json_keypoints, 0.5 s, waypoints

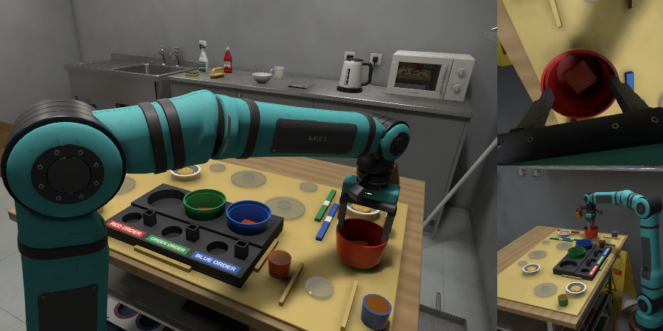R 534 -412 90, 0 1 -100, 11 99 1, 85. Camera -148 -383 527, 86 31 -41, 35 -94 2
{"arm": {"points": [534.0, -413.1, 209.9, 528.2, -464.6, 89.6, 539.8, -360.3, 90.2]}}

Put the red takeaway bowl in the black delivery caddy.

{"arm": {"points": [534.4, -326.8, 289.9, 528.8, -380.7, 170.0, 539.3, -273.3, 169.8]}}
